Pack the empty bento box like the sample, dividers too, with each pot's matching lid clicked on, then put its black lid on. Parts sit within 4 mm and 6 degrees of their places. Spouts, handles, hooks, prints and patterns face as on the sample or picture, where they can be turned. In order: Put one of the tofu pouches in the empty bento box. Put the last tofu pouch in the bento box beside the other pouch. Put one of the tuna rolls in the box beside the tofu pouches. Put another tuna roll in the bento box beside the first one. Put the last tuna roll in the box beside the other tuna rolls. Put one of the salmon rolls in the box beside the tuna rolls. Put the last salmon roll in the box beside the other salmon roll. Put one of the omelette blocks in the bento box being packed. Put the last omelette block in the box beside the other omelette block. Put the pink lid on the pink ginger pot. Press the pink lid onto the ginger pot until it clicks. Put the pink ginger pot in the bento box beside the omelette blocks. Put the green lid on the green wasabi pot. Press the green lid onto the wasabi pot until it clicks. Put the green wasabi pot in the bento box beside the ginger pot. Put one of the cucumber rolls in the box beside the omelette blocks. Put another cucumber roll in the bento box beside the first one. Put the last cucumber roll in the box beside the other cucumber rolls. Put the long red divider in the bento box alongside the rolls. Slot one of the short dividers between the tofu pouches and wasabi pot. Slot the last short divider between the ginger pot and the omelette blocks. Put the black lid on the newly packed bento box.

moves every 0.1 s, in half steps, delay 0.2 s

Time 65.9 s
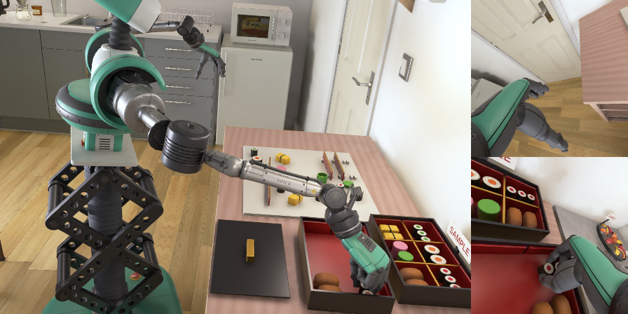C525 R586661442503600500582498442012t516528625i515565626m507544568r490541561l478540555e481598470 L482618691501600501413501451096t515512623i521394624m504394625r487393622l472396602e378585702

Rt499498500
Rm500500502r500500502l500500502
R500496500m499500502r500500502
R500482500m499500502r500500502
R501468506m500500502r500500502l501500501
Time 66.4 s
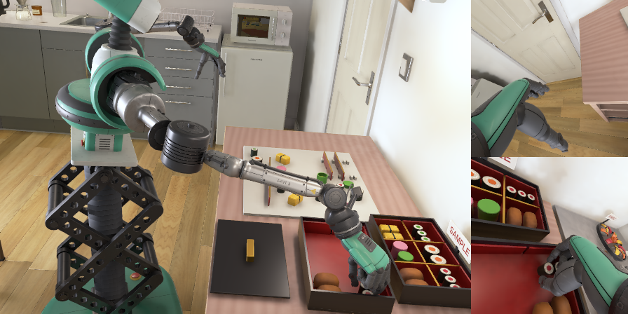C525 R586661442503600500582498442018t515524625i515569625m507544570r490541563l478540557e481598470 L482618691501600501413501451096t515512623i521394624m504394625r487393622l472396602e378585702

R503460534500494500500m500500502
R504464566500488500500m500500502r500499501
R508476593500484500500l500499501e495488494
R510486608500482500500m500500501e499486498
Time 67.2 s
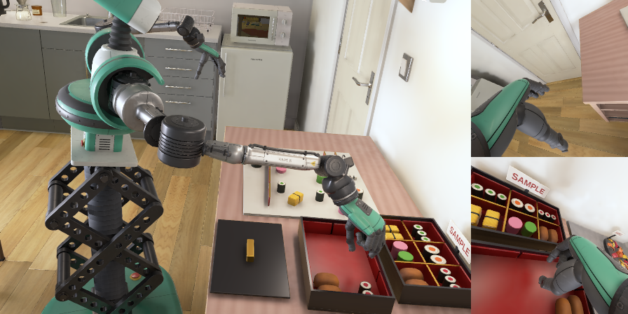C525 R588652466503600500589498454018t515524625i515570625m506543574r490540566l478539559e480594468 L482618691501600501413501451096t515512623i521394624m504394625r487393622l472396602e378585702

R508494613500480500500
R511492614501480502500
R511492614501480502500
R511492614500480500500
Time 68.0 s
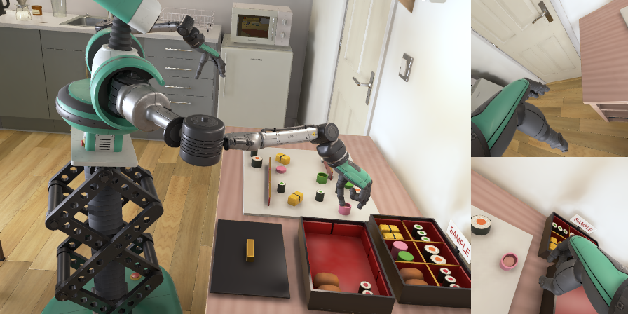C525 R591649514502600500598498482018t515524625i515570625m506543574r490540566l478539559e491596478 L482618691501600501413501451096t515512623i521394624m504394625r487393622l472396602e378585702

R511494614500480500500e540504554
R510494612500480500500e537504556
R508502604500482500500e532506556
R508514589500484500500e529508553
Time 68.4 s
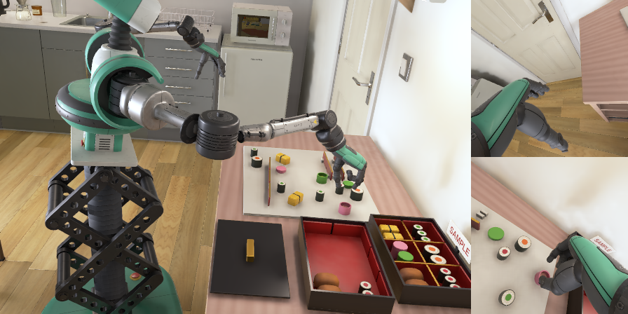C525 R593648537501600501600499496018t515524625i515570625m506543574r490540566l478539559e499596488 L482618691501600501413501451096t515512623i521394624m504394625r487393622l472396602e378585702

R505526559500490500500
R502528528
R501518506502498499500
R500506500
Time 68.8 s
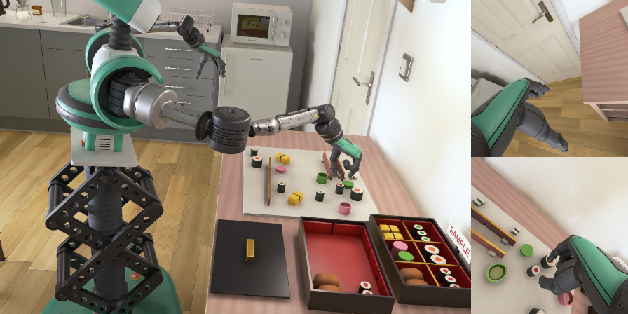C525 R595650556500600500600500508018t515524625i515570625m506543574r490540566l478539559e505598499 L482618691501600501413501451096t515512623i521394624m504394625r487393622l472396602e378585702

hold
hold
R500518500t500497499i500502500
R500536500
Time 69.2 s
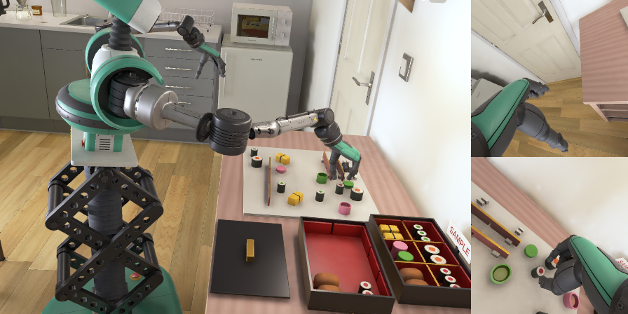C525 R595652557501600501600499508018t515524625i515570625m506543574r490540566l478539559e505599499 L482618691501600501413501451096t515512623i521394624m504394625r487393622l472396602e378585702

R500540500t500498500
R500532500
R499520498
hold
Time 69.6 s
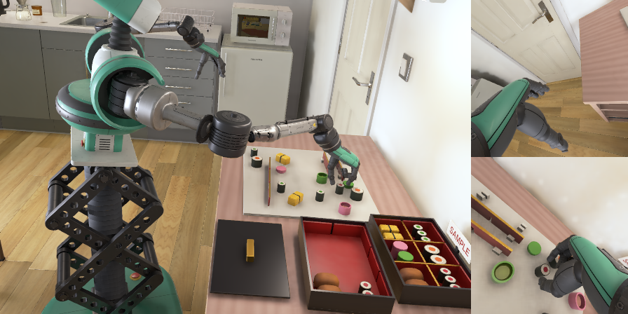C525 R595658557501600501600499508021t515521624i515571625m506544574r490540566l478539559e505601500 L482618691501600501413501451096t515512623i521394624m504394625r487393622l472396602e378585702

hold
hold
R500498500t500504500i500498500
Rt500506500i500496500
hold
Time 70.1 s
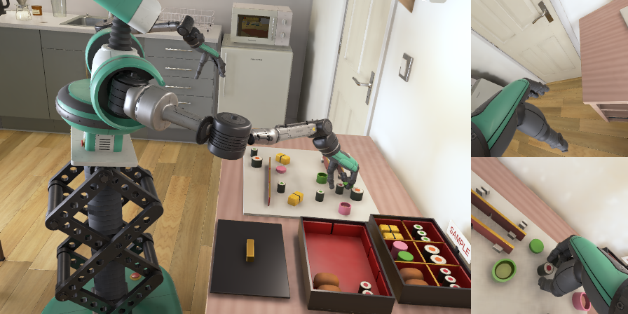C525 R595661557501600501600499508021t515522625i515572625m506544574r490540566l478539559e505602500 L482618691501600501413501451096t515512623i521394624m504394625r487393622l472396602e378585702

Rt500505500i500496500
Rt500505500i500496500
Ri500496500
Rt500500499i499500500
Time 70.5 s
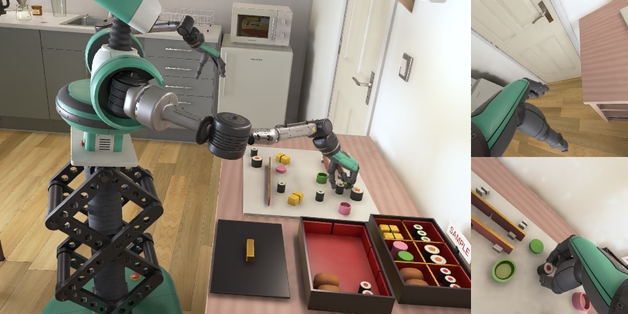C525 R595661557501600501600499508012t515528625i516567625m506544574r490540566l478539559e505602500 L482618691501600501413501451096t515512623i521394624m504394625r487393622l472396602e378585702

Rt500504499i500496499m500500499r500500499l501500499
R500498500m500500497r500500497l501500498
R500484500l501500497
R498466496498502501500t500504499i500496499m500500497r500500497
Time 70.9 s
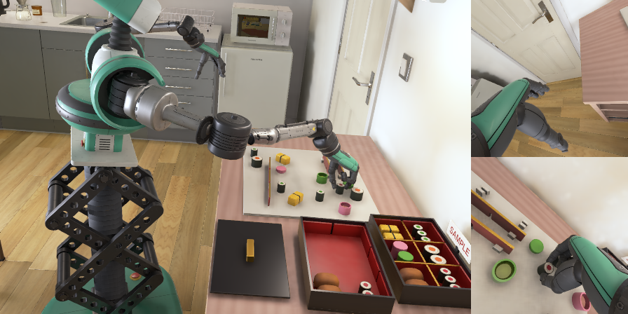C525 R595661557501600501600499508010t515530624i515566625m506544573r490540565l479539559e505602500 L482618691501600501413501451096t515512623i521394624m504394625r487393622l472396602e378585702

R499444483500504500500m500500497r500501498l500501498
R496434462500506500500
R493448433500512500500e480474456
R490474408500518500500
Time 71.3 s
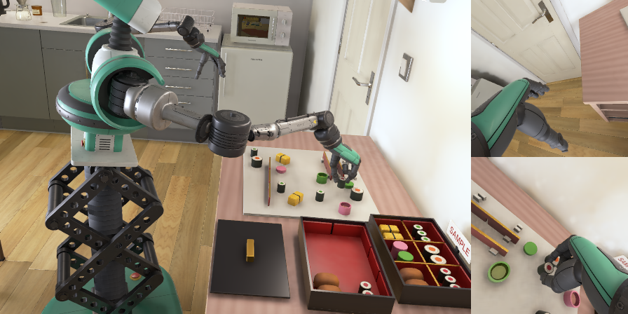C525 R595652555501600501600499506009t515530624i515565625m506544569r490540562l479540556e504600499 L482618691501600501413501451096t515512623i521394624m504394625r487393622l472396602e378585702

R490492392500520500500
R489498390500520500500
R490500392500520500500
R490498392500520500500
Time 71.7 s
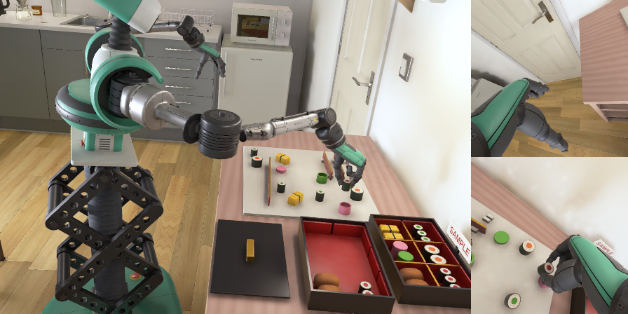C525 R593647535501600501600499494009t515531624i515565625m506544569r490541562l479540555e499597488 L482618691501600501413501451096t515512623i521394624m504394625r487393622l472396602e378585702

R490498392501520502500
R488498393499520503500
R490498392498520501500
R490498392500520500500
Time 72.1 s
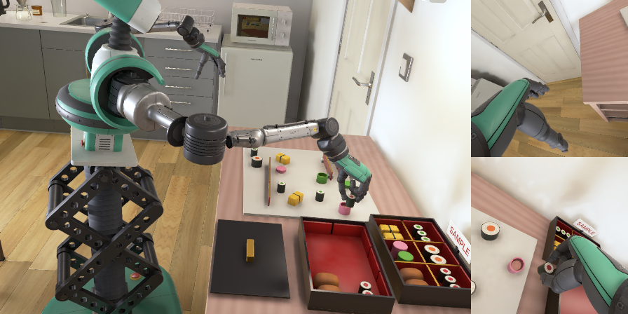C525 R591647513501600501598499479009t515531624i515565625m506544569r490541562l479540555e491596478 L482618691501600501413501451096t515512623i521394624m504394625r487393622l472396602e378585702

R489498390500520500500
R489498390500520500500e474486477
R490498392500520500500
R490498392500520500500
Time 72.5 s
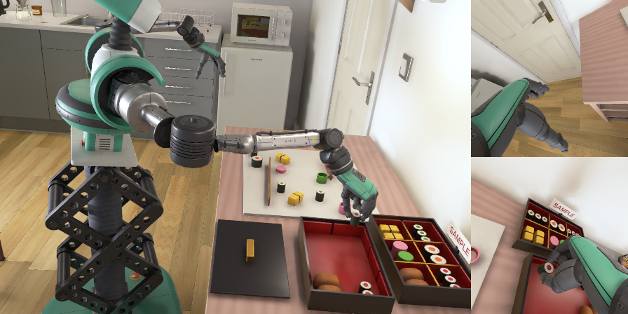C525 R589647490501600501594500466009t515531624i515565625m506544569r490541562l479540555e485595472 L482618691501600501413501451096t515512623i521394624m504394625r487393622l472396602e378585702

R490500392498520501500
R488500393497520499500
R490498401499520498500
R492498411500516500500
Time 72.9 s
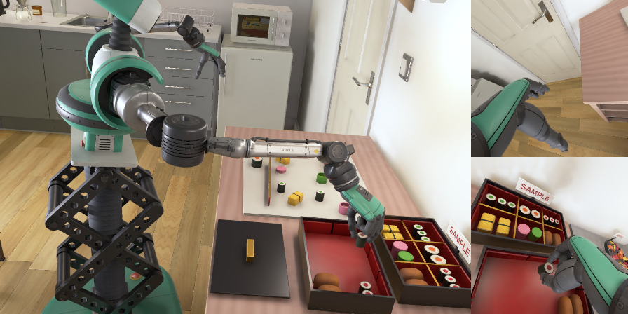C525 R587647467501600501588500452009t515531624i515565625m506544569r490541562l479540555e481593469 L482618691501600501413501451096t515512623i521394624m504394625r487393622l472396602e378585702

R494498434500512500500
R496500458500508500500
R497498479
R499498494
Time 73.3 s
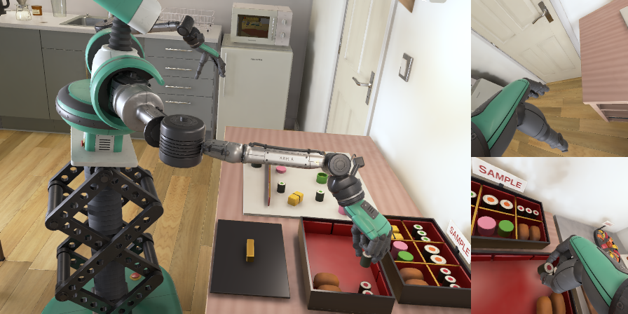C525 R586647450501600501582500443009t515531624i515565625m506544569r490541562l479540555e480594468 L482618691501600501413501451096t515512623i521394624m504394625r487393622l472396602e378585702

hold
hold
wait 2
R498518501
R498538501499500498500
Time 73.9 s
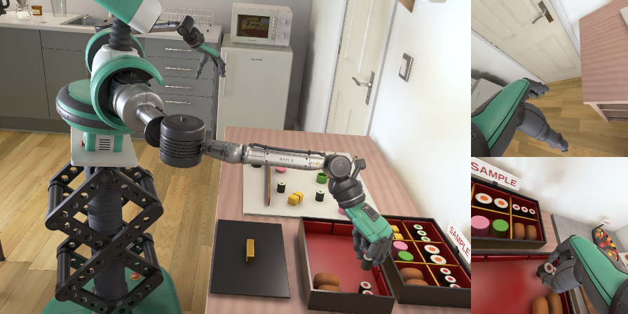C525 R586647449501600501582500442009t515531624i515565625m506544569r490541562l479540555e480594468 L482618691501600501413501451096t515512623i521394624m504394625r487393622l472396602e378585702

R500556500
R500560500t499503499i501496499m500500499r500501499
R500548500
R500530500
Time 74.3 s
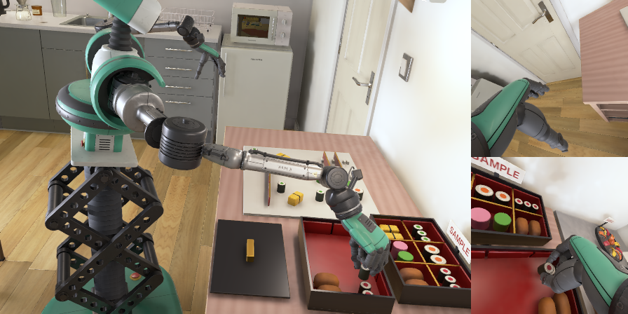C525 R586655449502600501582499442009t515531624i515565625m506544569r490541561l479540555e480595468 L482618691501600501413501451096t515512623i521394624m504394625r487393622l472396602e378585702

hold
R498504501
hold
hold
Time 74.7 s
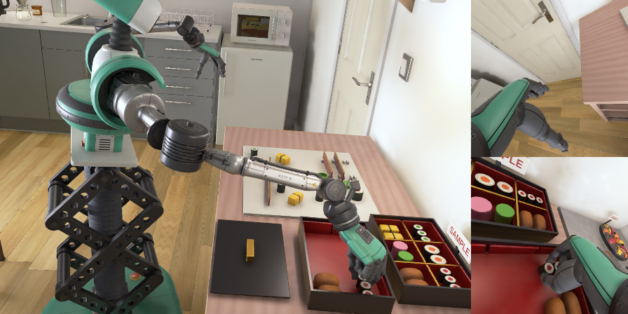C525 R586661449502600501582499442009t514531624i516565625m506544568r490542561l479540555e481597469 L482618691501600501413501451096t515512623i521394624m504394625r487393622l472396602e378585702

Ri500497500
Rt500501500i500499500
Rt500499500i500501500
Rt500498500i500501500
Rt500498500i500502500
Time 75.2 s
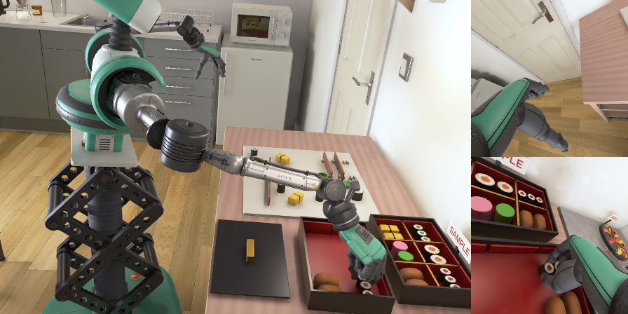C525 R586661449502600501582499442009t514530624i515565625m506544568r490542561l479540555e481597469 L482618691501600501413501451096t515512623i521394624m504394625r487393622l472396602e378585702

Rt500498500i500502500
hold
Rt501497500m500500502r500500502l500500502
R500496500i500501500m500499503r500499503
R500482500t501498500m500499504r500498503
R500464500r500499503l500500502
R500436500m500500502
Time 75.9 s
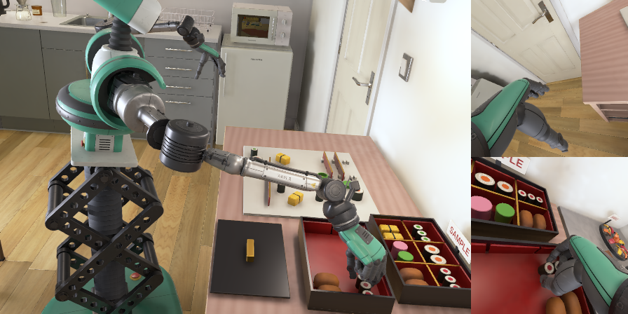C525 R586661449502600501582499442015t514526624i516568625m506543570r490541563l479540557e481597469 L482618691501600501413501451096t515512623i521394624m504394625r487393622l472396602e378585702

R501412502t500499500m500501502
R500396504l500499501
R501398517500498500500
R509428549498492501500
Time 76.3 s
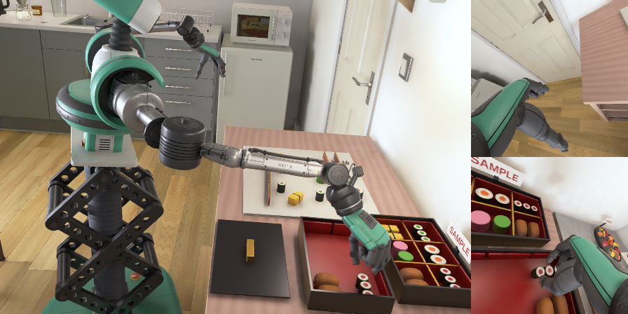C525 R586649449502600501582499442016t515525624i516569625m507543573r490540565l478540559e479594468 L482618691501600501413501451096t515512623i521394624m504394625r487393622l472396602e378585702

R518464582499488503500l501500500e516488510
R525492603501486502500
R525508607500484500500
R524518610500484500500
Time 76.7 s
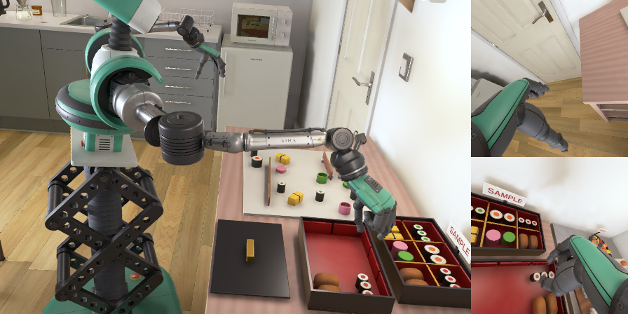C525 R587634458501600500584499446017t515525624i516569625m507543574r490540566l478539559e480591469 L482618691501600501413501451096t515512623i521394624m504394625r487393622l472396602e378585702

R523516608500484500500
R523516608501484502500
R523518608500484500500
R523516608502484499500
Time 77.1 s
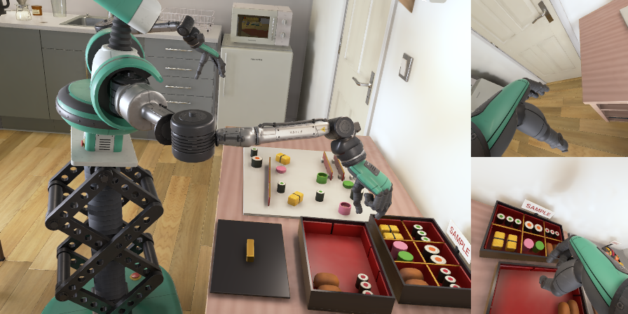C525 R592636481502600500590499456017t515525624i516569625m507543574r490540566l479539559e486592473 L482618691501600501413501451096t515512623i521394624m504394625r487393622l472396602e378585702

R523516608502484499500
R523516608500484500500
R523516608500482500500e538502549
R523516608500484500500
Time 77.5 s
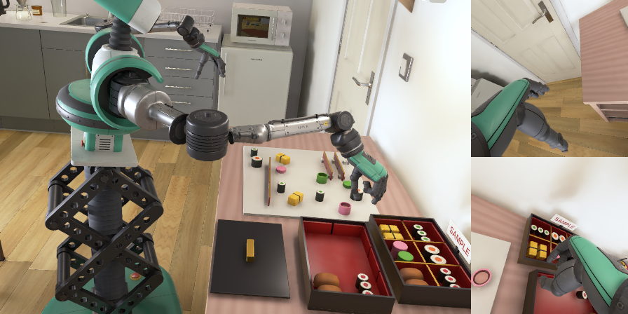C525 R597639504501600501594499467017t515525624i516569625m507543574r490540566l479539559e493594480 L482618691501600501413501451096t515512623i521394624m504394625r487393622l472396602e378585702

R523514606500484500500
R523518608500484500500
R524518605502484499500
R520526596500486500500
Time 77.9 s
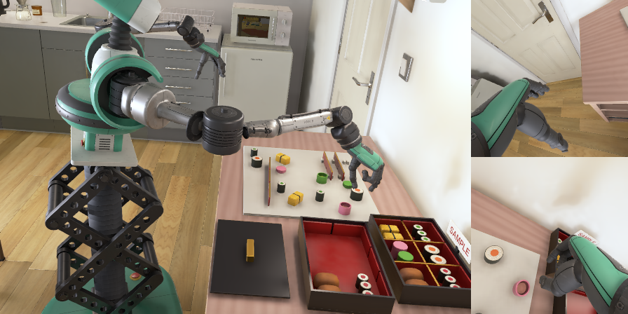C525 R602643527501600500598499479017t515525624i516569625m507543574r490540566l479539559e501595492 L482618691501600501413501451096t515512623i521394624m504394625r487393622l472396602e378585702

R517534580500488500500
R511536552499492498500
R505532524
R501518506
